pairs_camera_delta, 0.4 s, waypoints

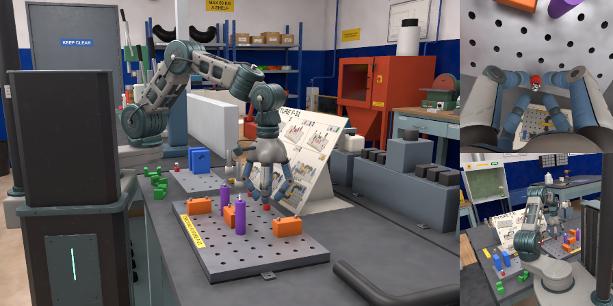R 100 112 1028, 0 98 21, 20 -21 96, 38, tips 0 -28 157, 27 0 157, 0 28 157, -29 0 157. Base. Camera 401, -1 -98 -22

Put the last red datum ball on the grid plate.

position x=-36 y=-45 z=+41 rotation rx=+0.1 ry=-0.1 rz=+0.1 grip=-11 thumb thumb_x=+0 thumb_y=+7 thumb_z=-1 index index_x=-7 index_y=+0 index_z=-1 middle middle_x=+0 middle_y=-6 middle_z=-1 ring ring_x=+6 ring_y=+0 ring_z=-1 | base forward=+0 left=+0 turn_left=+0.0
